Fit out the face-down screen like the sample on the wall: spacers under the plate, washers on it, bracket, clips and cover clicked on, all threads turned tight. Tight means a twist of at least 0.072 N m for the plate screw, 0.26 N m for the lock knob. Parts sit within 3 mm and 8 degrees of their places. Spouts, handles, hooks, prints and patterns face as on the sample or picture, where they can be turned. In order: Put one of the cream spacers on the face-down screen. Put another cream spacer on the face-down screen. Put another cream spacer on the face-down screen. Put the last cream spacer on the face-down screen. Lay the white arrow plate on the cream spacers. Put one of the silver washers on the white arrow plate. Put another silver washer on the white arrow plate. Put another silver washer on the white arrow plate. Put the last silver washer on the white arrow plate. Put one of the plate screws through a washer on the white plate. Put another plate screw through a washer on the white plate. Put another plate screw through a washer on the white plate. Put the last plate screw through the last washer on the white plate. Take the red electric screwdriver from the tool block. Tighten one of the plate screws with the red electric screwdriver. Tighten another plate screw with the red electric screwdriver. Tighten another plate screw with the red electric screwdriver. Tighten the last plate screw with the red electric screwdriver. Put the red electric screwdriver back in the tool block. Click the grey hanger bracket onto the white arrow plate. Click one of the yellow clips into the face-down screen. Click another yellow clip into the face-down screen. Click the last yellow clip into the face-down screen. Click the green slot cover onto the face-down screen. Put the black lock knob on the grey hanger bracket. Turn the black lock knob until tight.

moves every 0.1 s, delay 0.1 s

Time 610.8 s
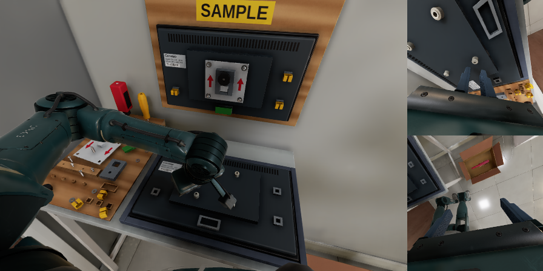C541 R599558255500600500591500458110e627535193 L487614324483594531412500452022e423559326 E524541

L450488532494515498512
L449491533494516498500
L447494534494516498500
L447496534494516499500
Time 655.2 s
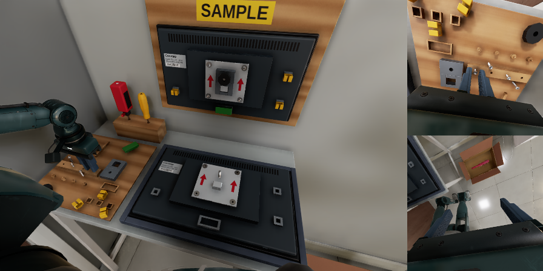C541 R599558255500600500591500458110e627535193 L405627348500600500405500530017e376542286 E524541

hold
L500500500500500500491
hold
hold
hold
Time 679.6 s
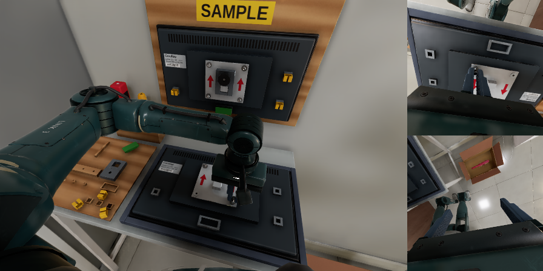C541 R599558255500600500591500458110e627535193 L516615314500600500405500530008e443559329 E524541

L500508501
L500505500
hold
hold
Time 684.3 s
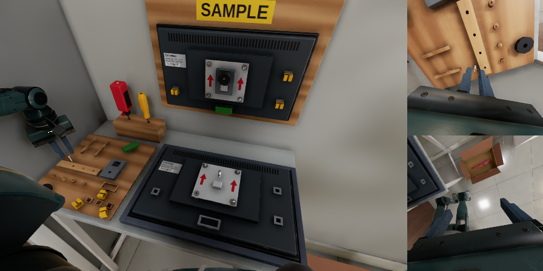C541 R599557255500600500591500458110e627535193 L380625361500600500426500432017e378544290 E524541

hold
L500503500
hold
L500500500500500500491
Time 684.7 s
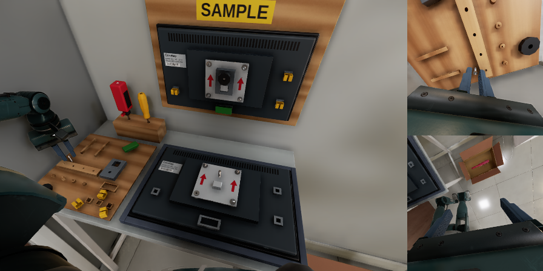C541 R599557255500600500591500458110e627535193 L380627361500600500426500432017e378545291 E524541

hold
hold
hold
hold
L500500500500500500497
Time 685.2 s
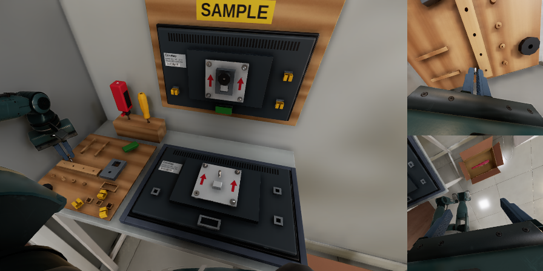C541 R599557255500600500591500458110e627535193 L380627361500600500426500432008e378545291 E524541

hold
hold
L500492500
L501484499
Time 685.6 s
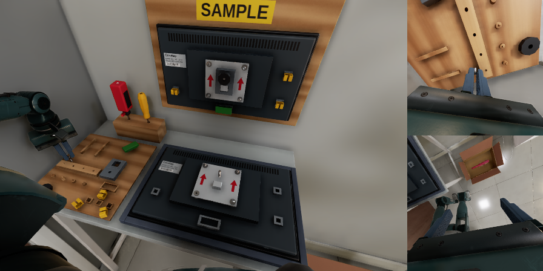C541 R599557255500600500591500458110e627535193 L380627361500600500426500432008e379545291 E524541

L504479498
L511478496500501500500
L528476490499504500500
L545474484500506500500
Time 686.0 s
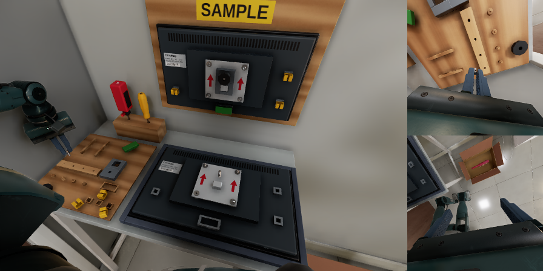C541 R599557255500600500591500458110e627535193 L383618359500600500426500433008e377542288 E524541

L557476479500507500500
L561480477500508500500
L563484477499508500500
L564487477499508500500
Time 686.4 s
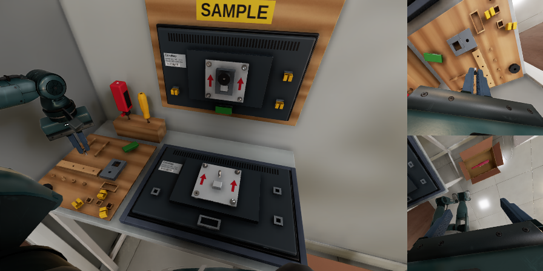C541 R599558255500600500591500458110e627535194 L407608351499600501419500442008e375540284 E524541

L566489476499508499500
L566490476500508499500
L566492476500508499500
L565494477499509500500
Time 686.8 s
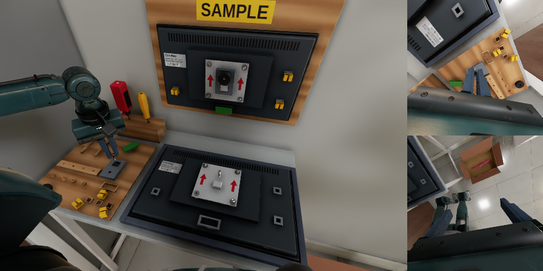C541 R599557255500600500591500458110e627535194 L435603341500600501412500452008e378542290 E524541

L565496477499509500500e527513539
L566497476500508500500
L566499476500508500500
L565503476499508499500
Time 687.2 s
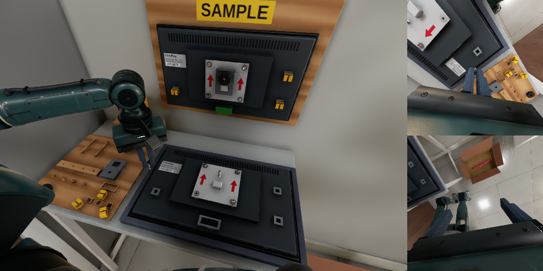C541 R599558255500600500591500458110e627535194 L464602331499600501407499463008e390548306 E524541

L563508477499508499500
L556512480500507500500e552513530
L540514485500505499500e538510518
L522514492500503499500
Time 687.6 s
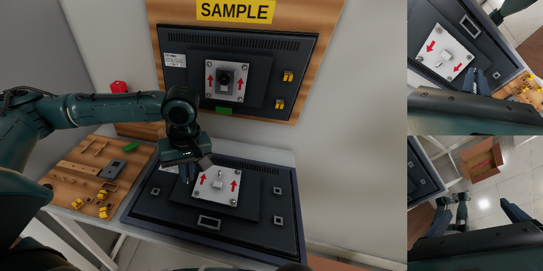C541 R599558255500600500591500458110e627535193 L489605321499600500404499473008e412555322 E524541

L508510497
L502504500
hold
hold
hold
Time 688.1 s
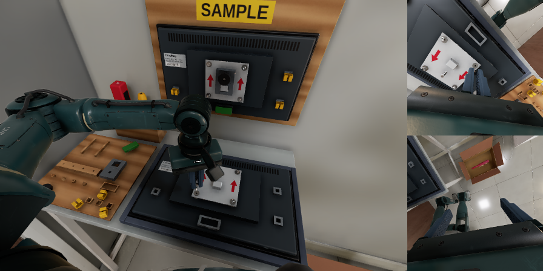C541 R599558255500600500591500458110e627535193 L492609320500600500403500475008e418558324 E524541

hold
L500505500
L500510500
L500511500
L500510500
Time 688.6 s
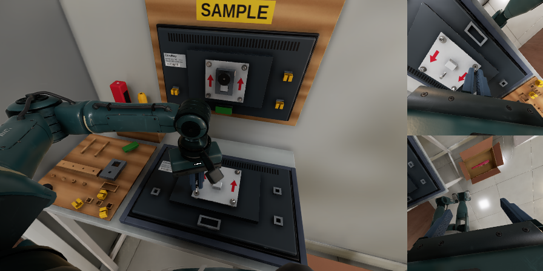C541 R599558255500600500591500458110e627535193 L492611320500600500403500475008e417559324 E524541

L500508500
L500505500
hold
hold
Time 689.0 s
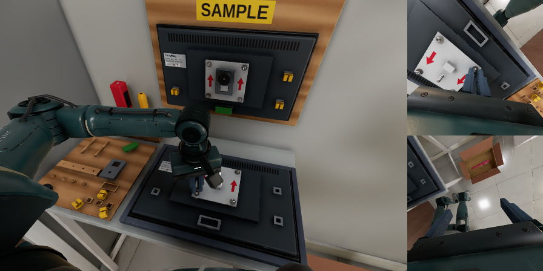C541 R599558255500600500591500458110e627535193 L492614320500600500403500475008e417560323 E524541

L500500500
hold
L500501500
L500504500
L500507500
L500509499
L500509500
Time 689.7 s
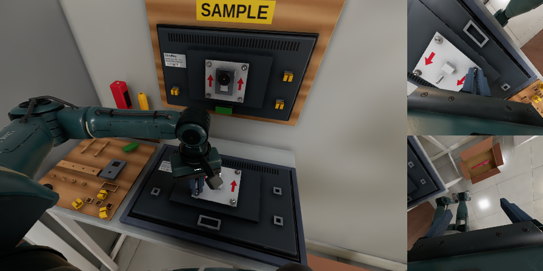C541 R599558255500600500591500458110e627535193 L492616320500600500403500475008e417561323 E524541

L500505500
L500502500500500500506
hold
hold
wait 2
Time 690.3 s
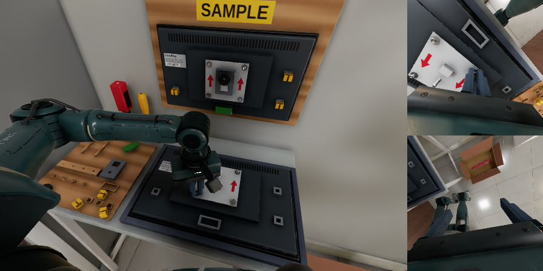C541 R599558255500600500591500458110e627535194 L492618320500600500403500475008e417562323 E524541

L500501500500500500510
L501501501500500500509
L500500500
L500499500
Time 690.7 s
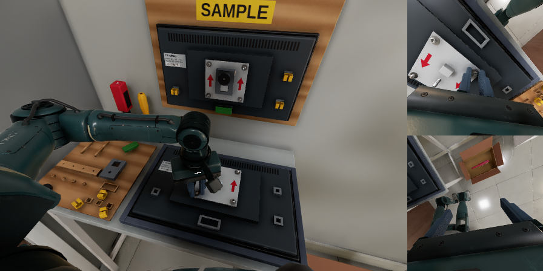C541 R599558255500600500591500458110e627535193 L492618320500600500403500475017e417562323 E524541

hold
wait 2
L500499500
L499497500
L496490501
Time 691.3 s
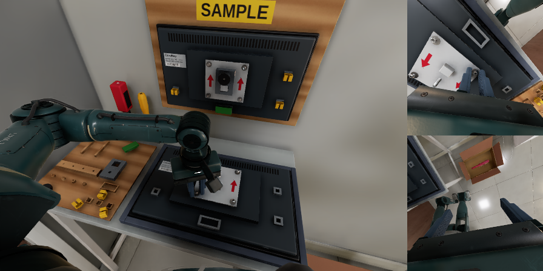C541 R599558255500600500591500458110e627535193 L492618320500600500403500475017e417562323 E524541

L490481502501501500500
L475470506503504500500
L459463510504506501500
L448461515505507501500
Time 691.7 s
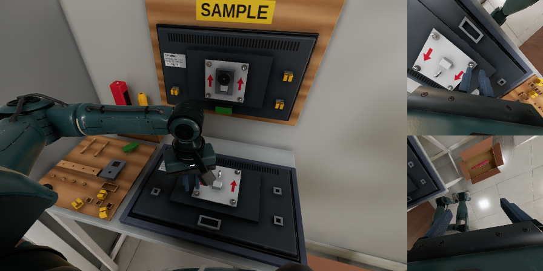C541 R599558255500600500591500458110e627535193 L487610321500600502403500478017e412558321 E524541

L443464518505508501540
L442467522505508501540
L444468527506509501540
L446470534506509501536
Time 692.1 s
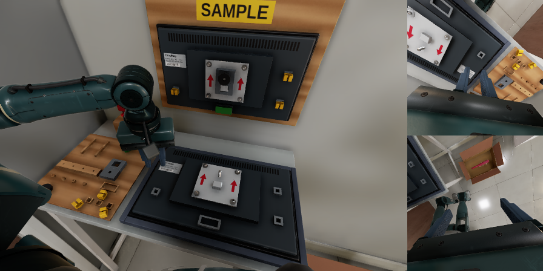C541 R599558255500600500591500458110e627535193 L461593330500599510401501490034e387545303 E524541

L449471540506509501500
L454474547506509501500
L460476552507509501500
L465478558507509500500
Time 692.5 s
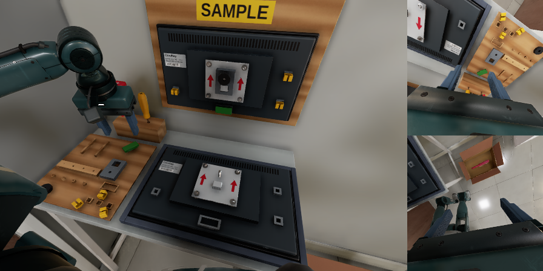C541 R599558255500600500591500458110e627535193 L442582345501598518400501502065e381542294 E524541

L469480561506509500500
L473484564506509500500
Re500501500 L477487566506508499500e518500525
L481492566506507499500
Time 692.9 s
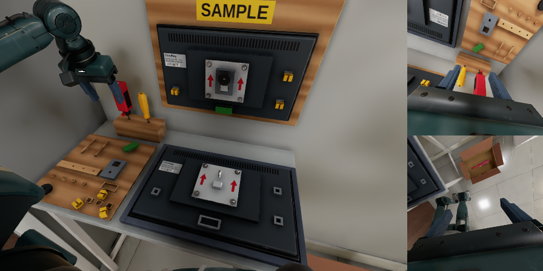C541 R599558255500600500591500458110e627535193 L428573371504596526401500515065e383542298 E524541

L484497561506507500500
L490505544505505500500
L495510525503503500500
L499509511
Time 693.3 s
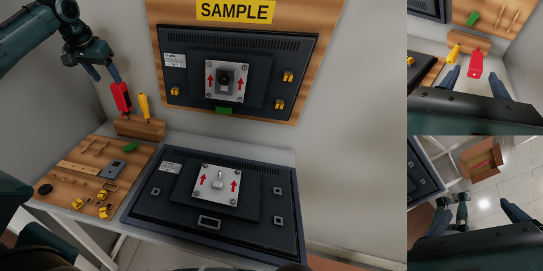C541 R599558255500600500591500458110e627535193 L420572395509594532403501524065e393543310 E524541

hold
L501501500
hold
hold
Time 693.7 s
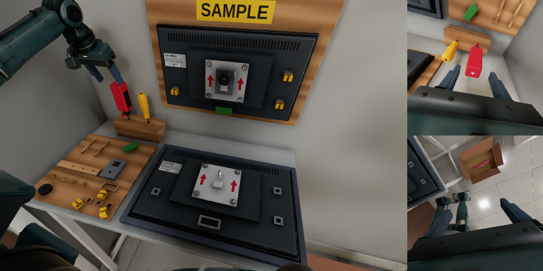C541 R599558255500600500591500458110e627535194 L420574397509594533403500525065e393543310 E524541

hold
L503507506
L505514511
L506524512
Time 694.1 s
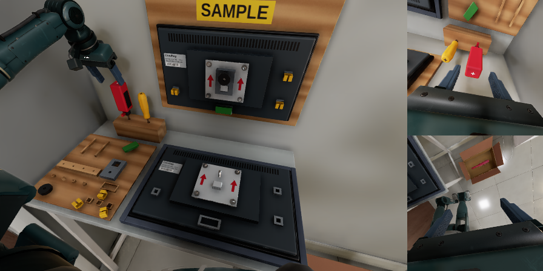C541 R599558255500600500591500458110e627535194 L421576399509594533403500525065e394543311 E524541

L504530510
L503533510
L502530510
L502523508
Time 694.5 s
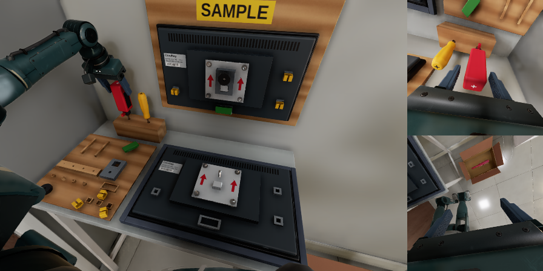C541 R599558255500600500591500458110e627535194 L422588403509594533403500525065e397547313 E524541

L502515505
L501507503
hold
hold
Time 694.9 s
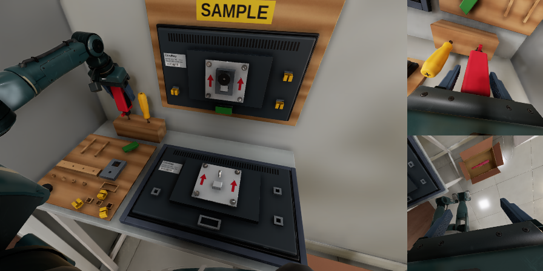C541 R599558255500600500591500458110e627535194 L423594405509594533403500525065e399549315 E524541

L500500500500500500466
hold
hold
hold
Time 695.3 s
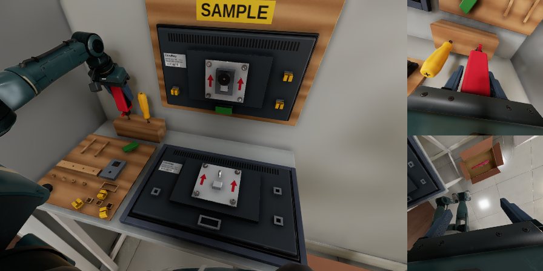C541 R599558255500600500591500458110e627535194 L423594405509594533403500525048e399549315 E524541

hold
hold
hold
hold
L500482500
